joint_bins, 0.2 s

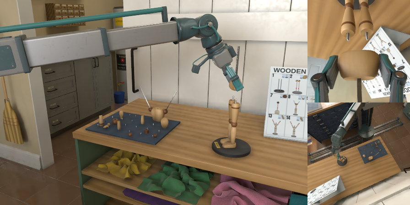R joints 45 96 197 199 -9 -66 18, 709 -705 249, 25 -45 -85, 88 48 1, 62. Torso joints 703. Base. Camera -230 -880 474, 84 45 -30, 46 -89 -2

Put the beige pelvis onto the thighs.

128 126 128 128 128 130 128 139 128 128 128 128
